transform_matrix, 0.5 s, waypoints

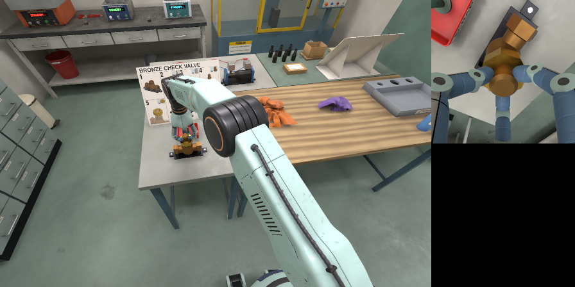R 600 278 923, 0 -1 -100, -99 -13 0, 25, tips 0 -20 145, 18 10 145, -18 10 145. Camera 47 202 1534, 63 -7 -77, -11 -99 0
matrix: 0.127 -0.992 -0.004 0.600 -0.992 -0.127 -0.005 0.278 0.005 0.005 -1.000 0.923; gripper: 0.025; thumb: 0.000 -0.020 0.145; index: 0.018 0.010 0.145; middle: -0.018 0.010 0.145

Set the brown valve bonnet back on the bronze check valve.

matrix: 0.094 -0.996 -0.004 0.600 -0.996 -0.094 -0.005 0.278 0.004 0.005 -1.000 0.923; gripper: 0.066; thumb: 0.000 -0.042 0.146; index: 0.038 0.022 0.146; middle: -0.038 0.022 0.147
